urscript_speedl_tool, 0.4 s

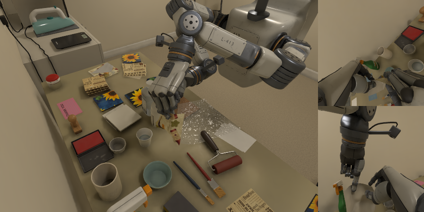R 17 374 411, -32 38 -87, -86 -50 10, 5, tips 15 32 124, 16 61 125, 6 43 74, -10 40 67, -22 39 60. L 26 361 358, 23 94 -25, 76 -1 65, 0, tips 15 -40 125, 17 -53 126, 6 -44 70, -10 -41 62, -22 -40 56. Camera 1335, 0 68 73, 100 0 0

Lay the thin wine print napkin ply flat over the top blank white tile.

speedl(in_tool([0.000, 0.000, 0.000, 0.00, 0.00, 0.00]), a=5) # right
rq_move(254) # right
set_thumb([0.000, 0.015, 0.000]) # right
set_index([0.003, -0.014, 0.000]) # right
set_middle([0.000, 0.000, 0.000]) # right
set_ring([0.000, 0.000, 0.000]) # right
set_little([0.000, 0.000, 0.000]) # right
speedl(in_tool([0.000, 0.000, 0.000, 0.00, 0.00, 0.00]), a=5) # left
rq_move(255) # left
set_thumb([0.000, 0.000, 0.000]) # left
set_index([0.000, 0.000, 0.000]) # left
set_middle([0.000, 0.000, 0.000]) # left
set_ring([0.000, 0.000, 0.000]) # left
set_little([0.000, 0.000, 0.000]) # left
